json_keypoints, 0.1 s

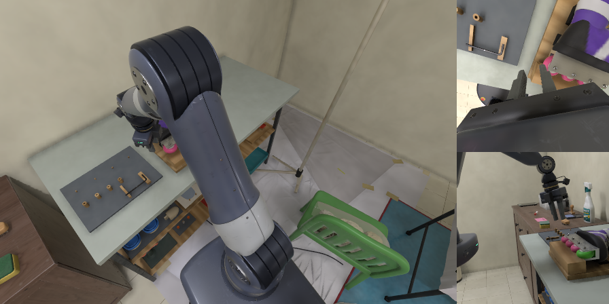R 552 91 151, 19 -3 -98, 77 -61 17, 28. Base. Camera -6 143 720, 52 -36 -78, -55 -83 1
{"arm": {"points": [528.8, 94.8, 268.4, 533.4, 105.6, 146.6, 570.1, 76.5, 154.7]}, "base": [0.0, 0.0, 0.000]}

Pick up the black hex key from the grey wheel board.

{"arm": {"points": [511.9, 114.6, 276.9, 521.3, 123.6, 155.2, 561.4, 100.4, 165.9]}}
